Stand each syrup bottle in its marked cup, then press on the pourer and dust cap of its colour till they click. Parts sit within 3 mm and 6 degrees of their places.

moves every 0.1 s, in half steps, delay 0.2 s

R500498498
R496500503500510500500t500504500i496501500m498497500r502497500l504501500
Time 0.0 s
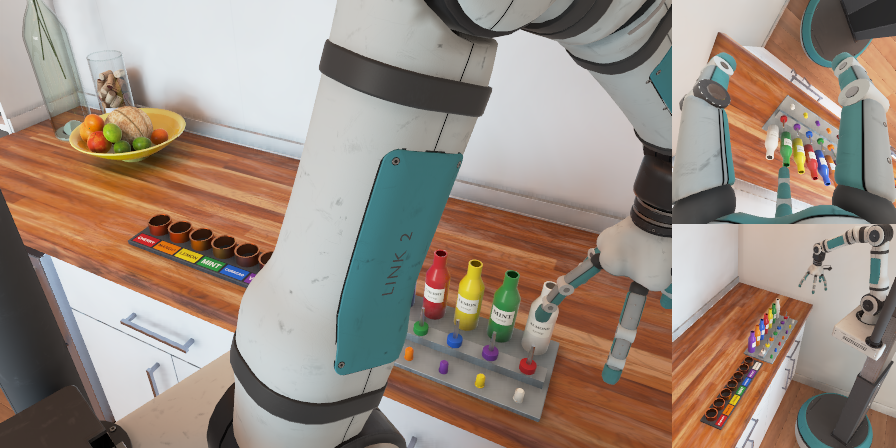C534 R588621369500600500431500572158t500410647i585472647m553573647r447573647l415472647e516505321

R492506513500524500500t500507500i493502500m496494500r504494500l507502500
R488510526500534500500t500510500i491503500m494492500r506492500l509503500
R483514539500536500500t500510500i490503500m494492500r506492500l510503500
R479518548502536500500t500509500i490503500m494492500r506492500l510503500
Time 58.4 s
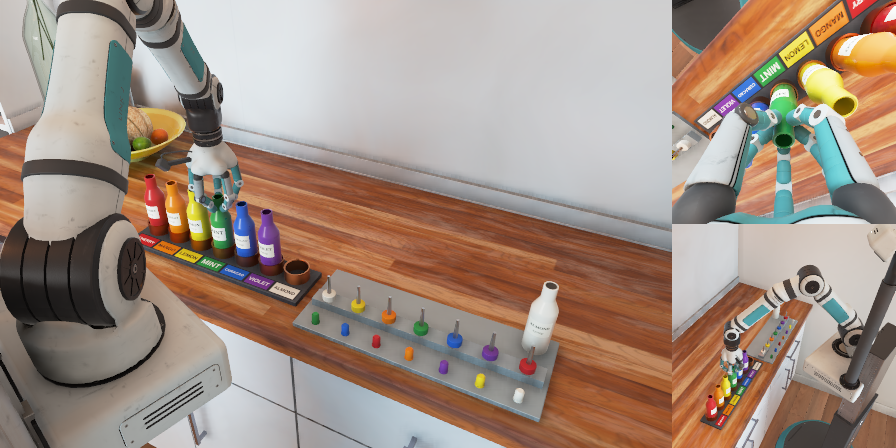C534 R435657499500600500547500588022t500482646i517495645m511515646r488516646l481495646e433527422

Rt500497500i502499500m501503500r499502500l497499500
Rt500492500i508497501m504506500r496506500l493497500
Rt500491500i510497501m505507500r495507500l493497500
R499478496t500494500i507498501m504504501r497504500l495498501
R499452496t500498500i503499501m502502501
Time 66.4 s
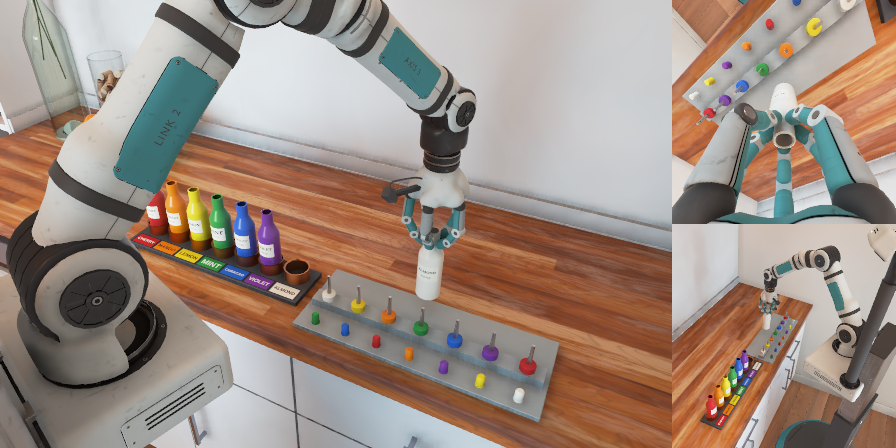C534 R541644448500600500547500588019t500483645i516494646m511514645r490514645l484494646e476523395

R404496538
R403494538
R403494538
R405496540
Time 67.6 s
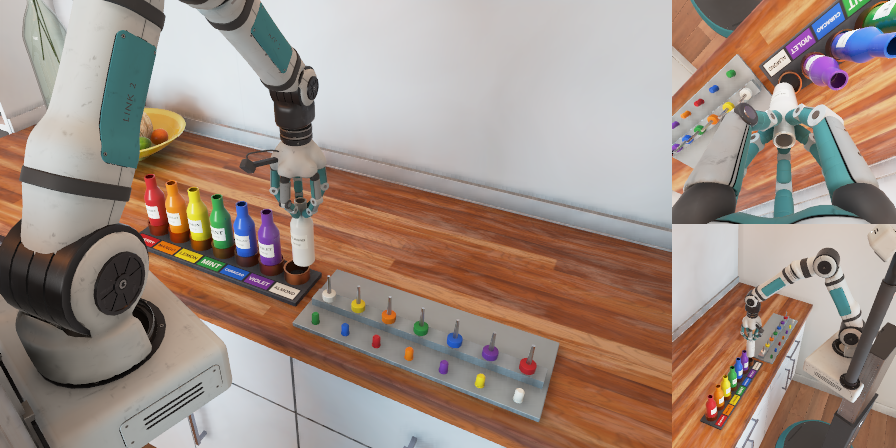C534 R481646475500600500547500588019t500483645i516494646m511514645r490514645l484494645e450516404

hold
hold
hold
hold
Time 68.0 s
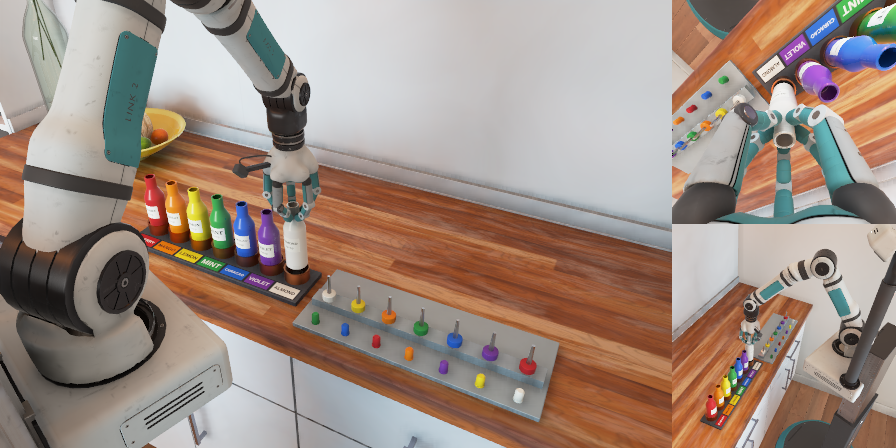C534 R478648476500600500547500588019t500483645i517495646m510514645r490514645l484494645e450517406

hold
R501498496t500515491i478505486r515485487l520505487
hold
hold
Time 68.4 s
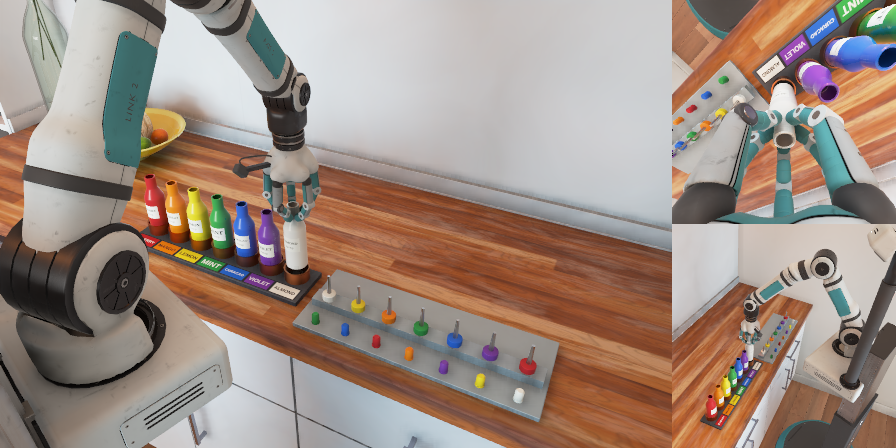C534 R478648476500600500547500588019t500483645i517495646m510514645r489514645l484494645e450517406

hold
R500514498
R500532498
R497540496
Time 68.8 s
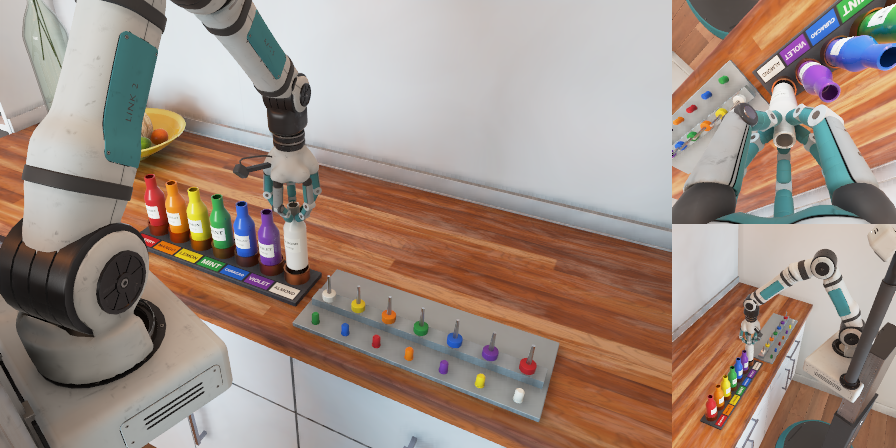C534 R478649476500600500547500588019t500483645i516495646m510514645r490514645l484494645e450517406

R497536496t500511494i483503490m490488491r511489491l515504491
R499522496t500504498i494501497m496496497r504496497l505502497
R500506498t500499500i501500500m500501500r500501500l500499500
Rl500499500
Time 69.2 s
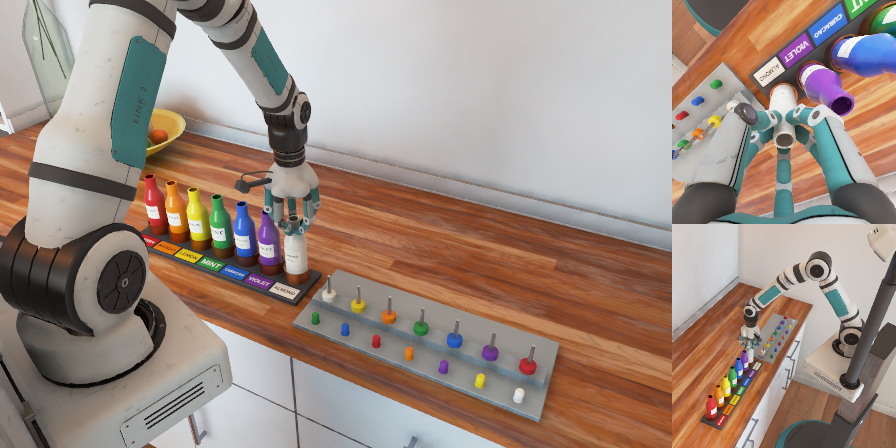C534 R478657476500600500547500588019t500483645i516494646m511514645r490514645l484494645e452520410

Rt500499500m500501500r500501500l500499500
Ri501500500m500501500
Rt500497500i503499500m502502500r498502500l498499500
Rt500493500i508497500m504506500r496506500l493498500
Rt500491500m504506500r495506500l491498500
R499480496t500495501r497505501l493499501
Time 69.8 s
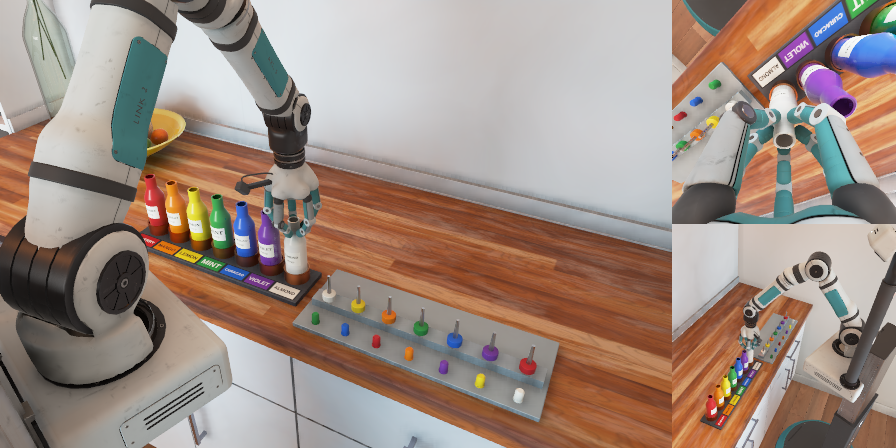C534 R478658476500600500547500588024t500480646i519494646m512517646r488516646l482493646e452521411

R499454496m502502501l497500501
R503434492
R508424487t500499500m501501500r499501500l499500500
R519444477i501500500m500501500
